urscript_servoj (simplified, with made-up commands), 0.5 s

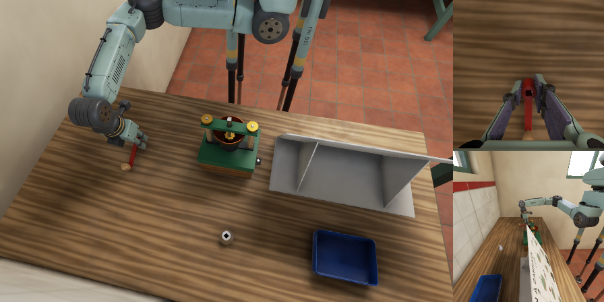R joints 84 98 -96 88 100 -99 4, 593 -366 37, -27 1 -96, 2 100 1, 22. Torso joints 618. Base. Camera 932 11 725, -45 -11 -89, -19 98 -2
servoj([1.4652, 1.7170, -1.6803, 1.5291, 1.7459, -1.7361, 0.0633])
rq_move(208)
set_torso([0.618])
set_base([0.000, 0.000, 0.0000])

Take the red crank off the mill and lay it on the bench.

servoj([1.4622, 1.7078, -1.6856, 1.5259, 1.7374, -1.7309, 0.0632])
rq_move(221)
